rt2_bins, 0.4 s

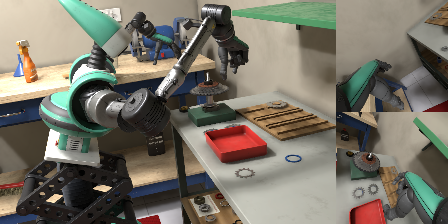R 519 -302 1030, -1 1 -100, 71 70 0, 41, tips 15 8 117, 15 86 119, 6 43 74, -10 40 66, -21 39 60. L 452 298 985, 0 -1 -100, -100 0 0, 96, tips 15 12 123, 21 -106 124, 4 -106 125, -13 -107 122, -28 -104 102. Base. Camera 109 -1364 1315, 18 93 -32, 97 -22 -12

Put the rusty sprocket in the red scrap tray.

0 123 206 129 128 128 128 146 128 128 128 128 128 128 128 128 128 128 128 128 128 128 128 128 128 128 128 128 128 0 128 128 128 128 128 128 128 128 128 128 128 128 128 128 128 128 128 128
